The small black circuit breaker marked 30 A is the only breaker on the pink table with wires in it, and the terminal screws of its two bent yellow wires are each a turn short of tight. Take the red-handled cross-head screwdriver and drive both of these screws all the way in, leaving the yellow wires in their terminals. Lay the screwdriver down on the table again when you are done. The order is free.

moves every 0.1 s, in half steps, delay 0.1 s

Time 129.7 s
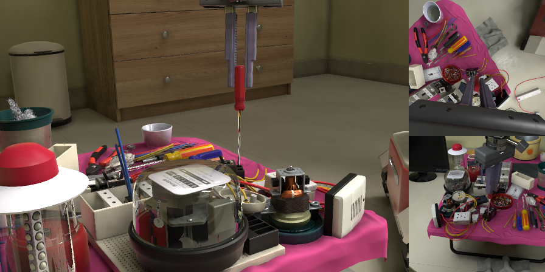C516 R511536451495599486598502480016

hold
R509526503503508498500
R509526503502528496500
R512526504503544493500
R512526504503534493500
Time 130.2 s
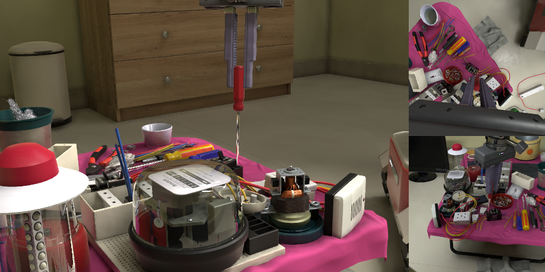C516 R511536451494599486596501471016

hold
R512526504
hold
hold
R512526504503498498500
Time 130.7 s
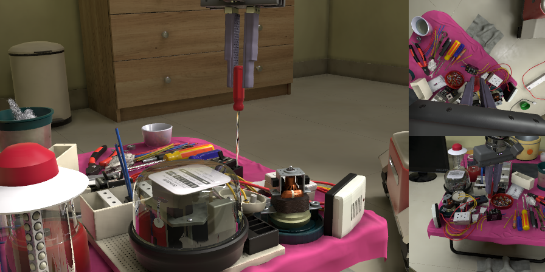C516 R511536450494599486590499457016

R511524505503494498500
R509520503503490498500
R508512504503490498500
R508498504
R505482504505500497500
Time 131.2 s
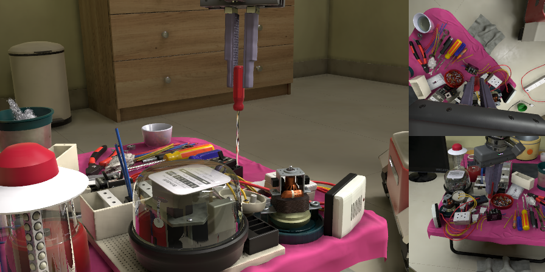C516 R511536451494599485593500463016

R497476492510512493500
R489478481514522493500
R489490474519528492500
R489496474518528495500
R493500483511520498500
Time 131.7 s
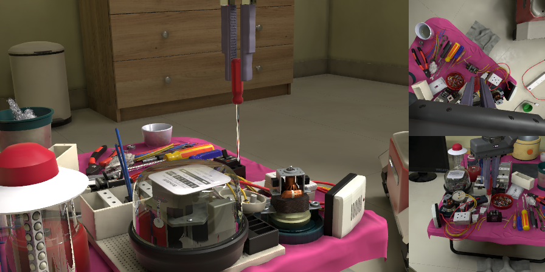C516 R510533448499600495587499451016

R497502495
hold
hold
hold
R506498501500516500500
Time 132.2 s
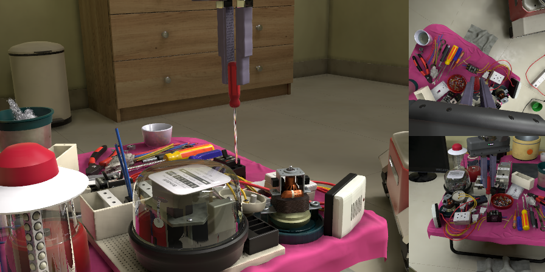C516 R509534446500600500583500444016

R511500505502528499500
R508502504502522499500
R503504501
R500504500
R501506502
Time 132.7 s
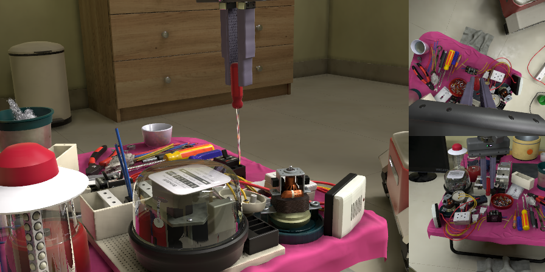C516 R510534446500600500574500433016

R501504502
R503504501
R502502499
hold
hold
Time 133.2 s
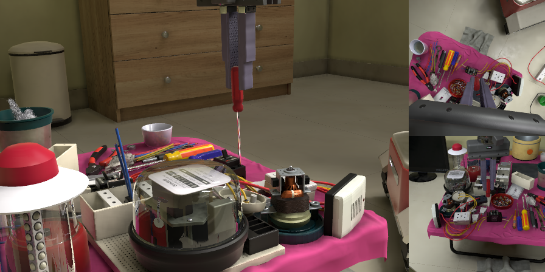C516 R511536447500600501574500433016

R500504500498478501500
R501504502498454501500
R501504502498444501500
R500504500498442501500
R500504500500442500500
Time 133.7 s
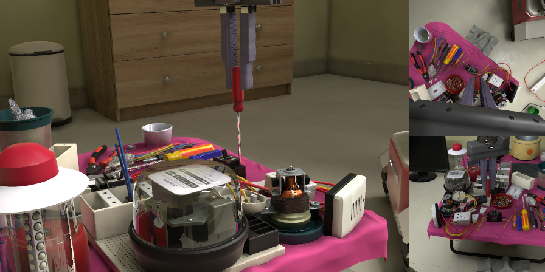C516 R511536447500600500589500454016

R500504500500442500500
R500504500498442501500
R500504500498440501500
R500504500500440500500
R500504500500442500500
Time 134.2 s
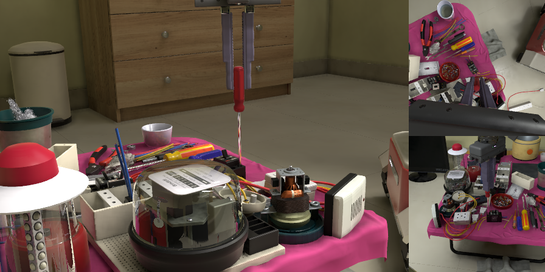C516 R510536447500600500600500503016

R500504500500442500500
R500504500498446501500
R500504500498464501500
hold
hold
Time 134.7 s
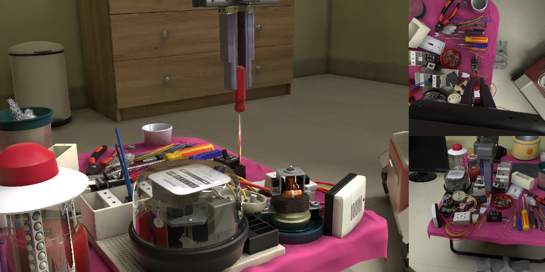C516 R510536447500600500588500547016

R502504499500500500500
hold
hold
R500498500
R499492498
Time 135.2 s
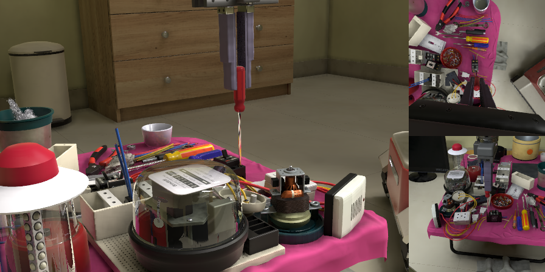C516 R510536447500600501588500548016

R499494498
R500498500
R503504501
R503504501
hold
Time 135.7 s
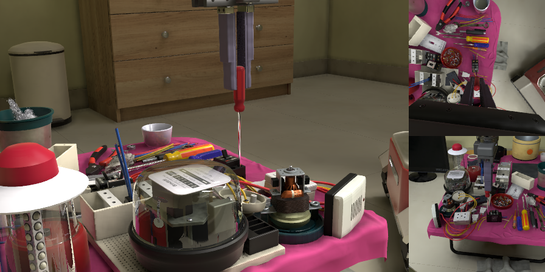C516 R510536446500600500588500548016

hold
R502504499500478500500
R502504499500454500500
R502504499500444500500
R503504501498444501500
R503504501498444501500
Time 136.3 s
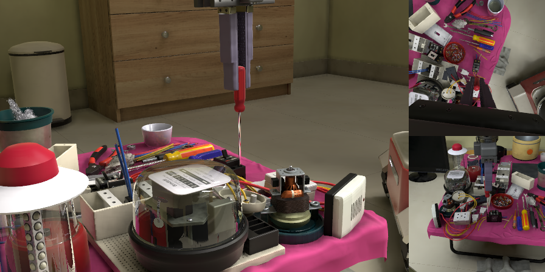C516 R510536446500600501573500568016

R502504499499442498500
R502504499499442498500
R502504499500444500500
R503504501498444501500
R502504499500444500500
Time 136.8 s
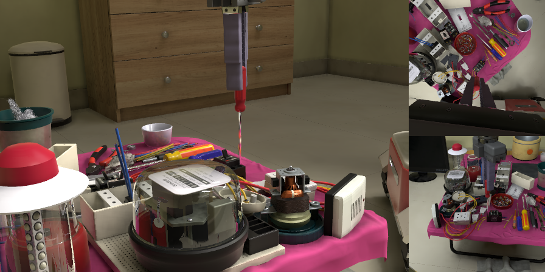C516 R510536446500600500531500595016

R502504499500444500500
R503504498500442500500
R503504501498442501500
R503504501500442500500
R503504501500444500500
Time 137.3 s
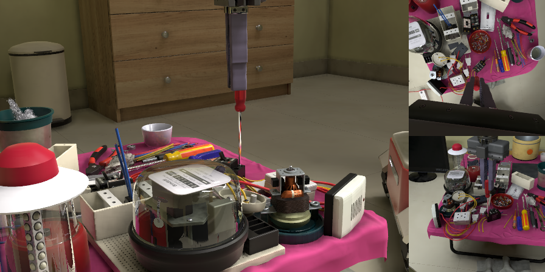C516 R510536446500600500482500598016

R503504498500446500500
R504504499500466500500
R503504501500486500500
hold
hold
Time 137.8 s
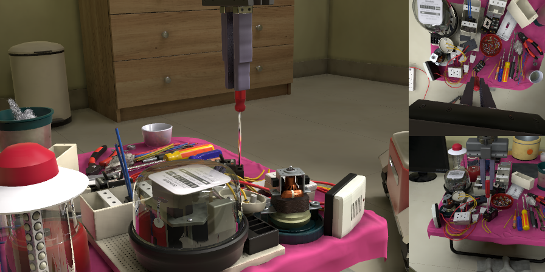C516 R510536446500600500449500586016

R503504501500492500500
R503504501500486500500
R503504501500488500500
hold
hold
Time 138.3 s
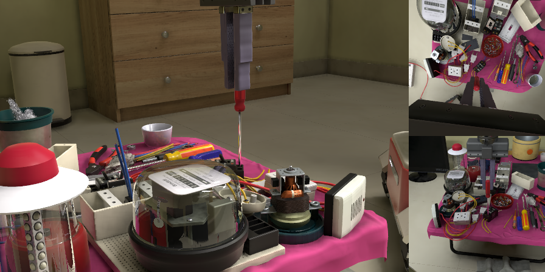C516 R510536446500600500444500583016

R503504501500492500500
R503504501500486500500
R503504501500488500500
hold
hold
